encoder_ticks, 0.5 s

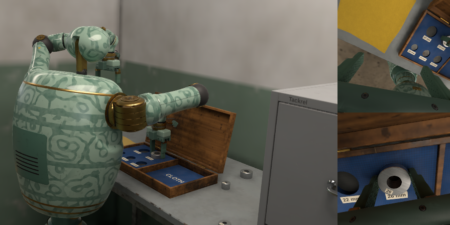R joints 107 15 -115 92 119 -79 106, 489 -49 881, 1 0 -100, -16 -99 0, 57. L joints 144 45 -112 104 161 -115 93, 443 223 1161, 0 0 -100, 0 -100 0, 110. Torso joints 291. Base. Camera -869 -1065 1474, 79 56 -23, 59 -81 5
3265,2220,741,3098,3398,1148,3254,57,3692,2555,775,3231,3879,736,3104,110,291,0,0,2048

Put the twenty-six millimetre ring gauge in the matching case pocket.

3261,2222,743,3097,3400,1151,3249,70,3692,2555,775,3231,3879,736,3104,110,291,0,0,2048
